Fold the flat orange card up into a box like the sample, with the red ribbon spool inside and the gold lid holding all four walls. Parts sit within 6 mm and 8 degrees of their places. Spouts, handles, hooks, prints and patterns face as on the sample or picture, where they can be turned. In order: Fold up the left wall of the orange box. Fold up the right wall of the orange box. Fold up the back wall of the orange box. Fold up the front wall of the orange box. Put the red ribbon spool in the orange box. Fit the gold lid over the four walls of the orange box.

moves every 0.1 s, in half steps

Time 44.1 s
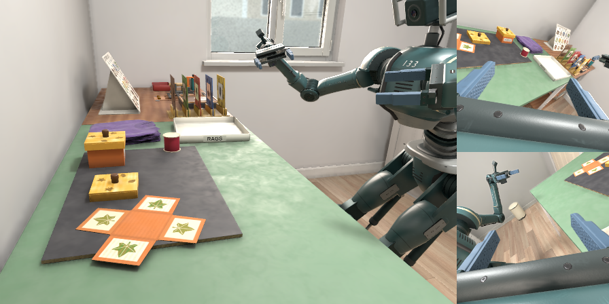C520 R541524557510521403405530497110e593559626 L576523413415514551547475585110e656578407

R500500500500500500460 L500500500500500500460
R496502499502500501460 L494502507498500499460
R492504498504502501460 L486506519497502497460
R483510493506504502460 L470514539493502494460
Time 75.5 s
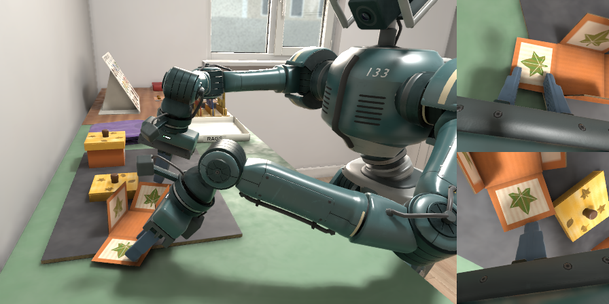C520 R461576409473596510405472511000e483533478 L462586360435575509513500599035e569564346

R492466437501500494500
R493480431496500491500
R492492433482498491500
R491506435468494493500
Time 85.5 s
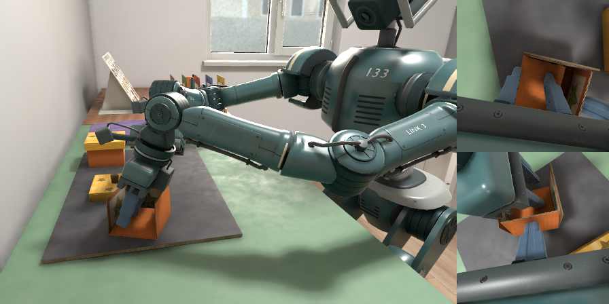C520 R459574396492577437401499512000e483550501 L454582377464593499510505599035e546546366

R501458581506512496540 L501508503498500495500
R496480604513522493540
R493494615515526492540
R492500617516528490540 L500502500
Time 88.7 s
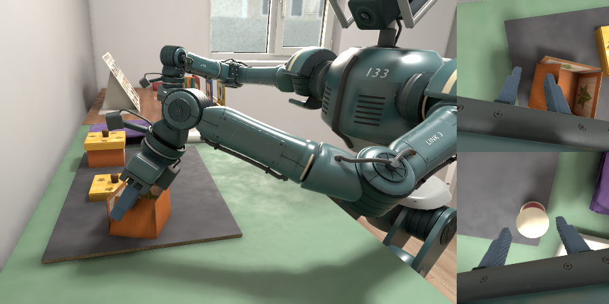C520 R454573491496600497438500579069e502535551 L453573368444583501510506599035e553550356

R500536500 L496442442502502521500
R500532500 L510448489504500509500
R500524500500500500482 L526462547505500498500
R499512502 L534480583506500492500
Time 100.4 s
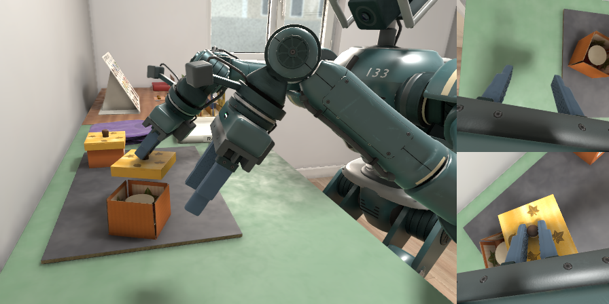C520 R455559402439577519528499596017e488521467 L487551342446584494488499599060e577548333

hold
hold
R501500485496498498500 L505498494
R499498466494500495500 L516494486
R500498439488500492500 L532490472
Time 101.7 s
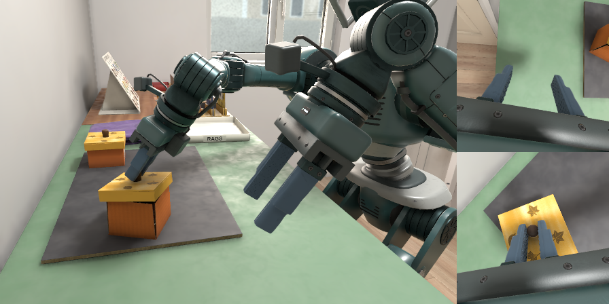C520 R456563384445583511528506596017e497524452 L508545325445584494488499599060e596546325

R505518496511500510500
R500518500512500511500
R499518502513500509500
R499514502
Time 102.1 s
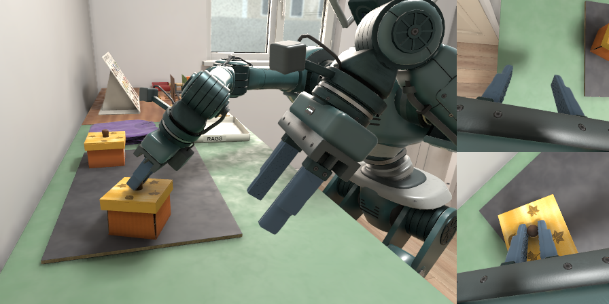C520 R456567383439578518528500596017e500525448 L508545324446584494488499599060e597546325

R500510500
R500508500500500500500
hold
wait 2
R500502500
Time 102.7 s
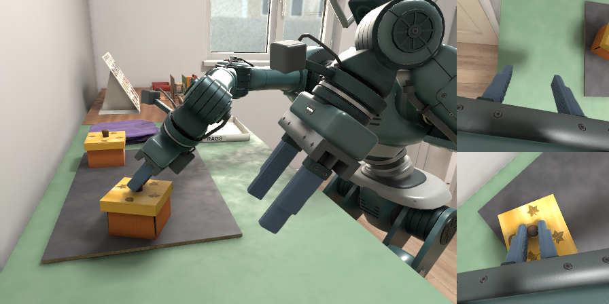C520 R456567383438576519528499596017e500526447 L508545324445584494488499599060e597546325

R500498500499500497508
R500496500
R499496502500500500500
hold
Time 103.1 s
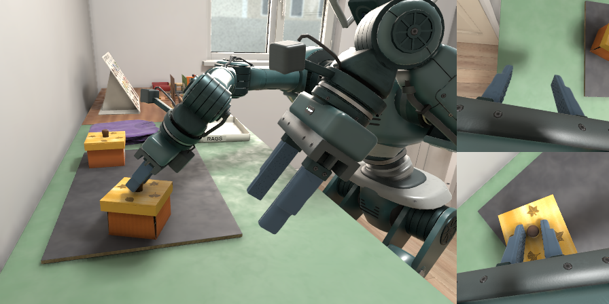C520 R456567383439577519528499596025e500525447 L508545324446584494488499599060e597546325

R500498500
R504488497
R511476497
R522454493
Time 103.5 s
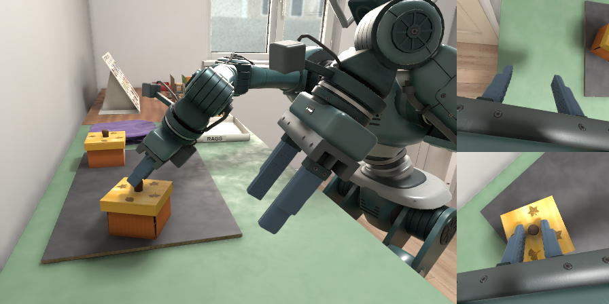C520 R457563383439577519528499596025e500524447 L508545324446584494488499599060e597546325

R532436490500500500535
R539426489
R539430489
R529446492
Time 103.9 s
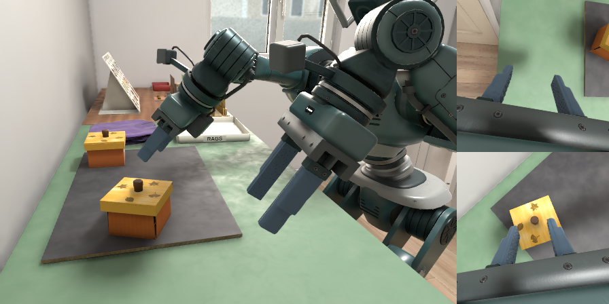C520 R465548381439577518528499596048e504517445 L508545324446584494488499599060e597546325

R519466494
R508484497
hold
hold
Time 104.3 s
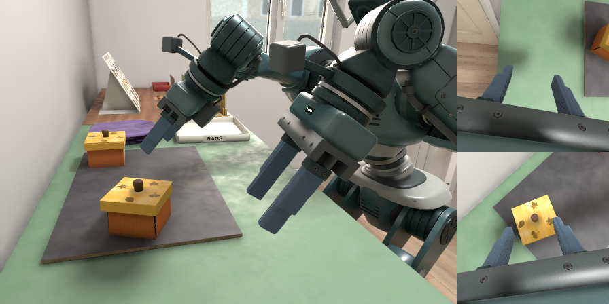C520 R467545380439577519528499596060e505514444 L508545324446584494488499599060e597546325

hold
hold
hold
hold
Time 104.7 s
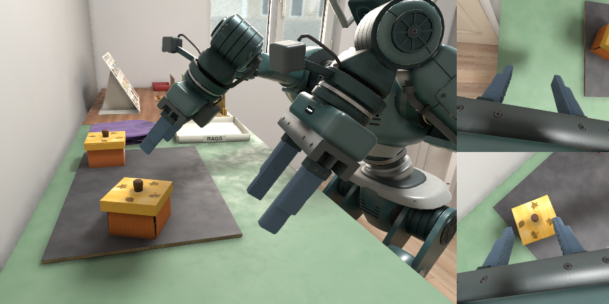C520 R467545380439577519528499596060e505514444 L508545324446584494488499599060e597546325

hold
hold
hold
hold
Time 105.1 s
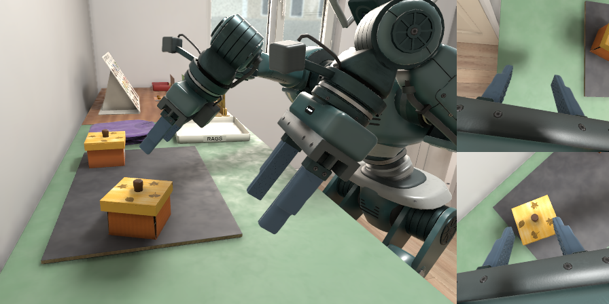C520 R467545380439577519528499596060e505514444 L508545324446584494488499599060e597546325

done
